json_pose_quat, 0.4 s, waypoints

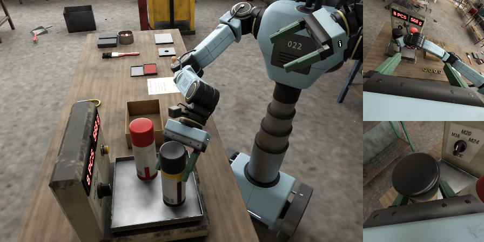R 687 -80 190, 78 11 -62, 13 -99 -1, 65. L 393 35 433, 48 -72 -51, -76 -62 16, 110. Camera 1009 189 705, -62 -46 -64, -60 80 0
{"right": {"position": [0.687, -0.080, 0.190], "rotation": [0.031, -0.898, -0.057, -0.435], "gripper": 0.065}, "left": {"position": [0.393, 0.035, 0.433], "rotation": [0.273, 0.801, -0.337, 0.413], "gripper": 0.110}}

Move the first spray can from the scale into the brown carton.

{"right": {"position": [0.655, -0.092, 0.240], "rotation": [0.031, -0.898, -0.057, -0.436], "gripper": 0.057}}
